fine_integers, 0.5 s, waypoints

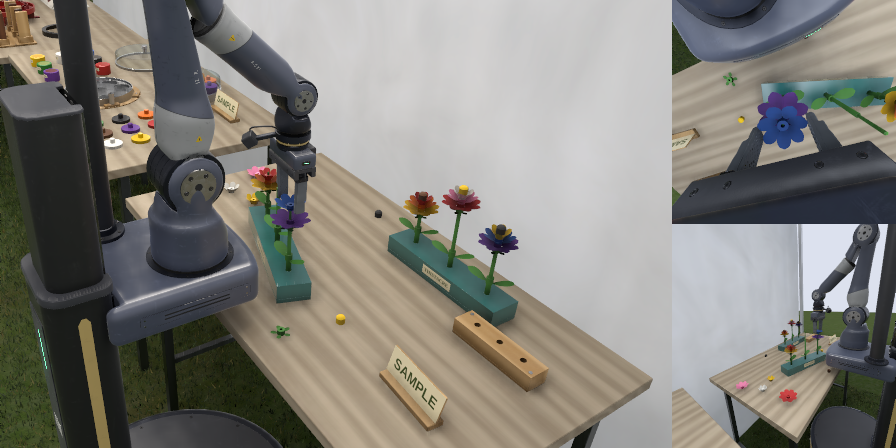R 279 -6 218, 1 1 -100, 8 100 1, 63. Base. Camera -359 -1013 876, 52 69 -51, 82 -57 6
27875,-606,21808,1184,31346,124,6262,0,0,0

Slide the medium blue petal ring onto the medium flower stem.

27857,-561,20213,1185,31340,121,6023,3,0,1
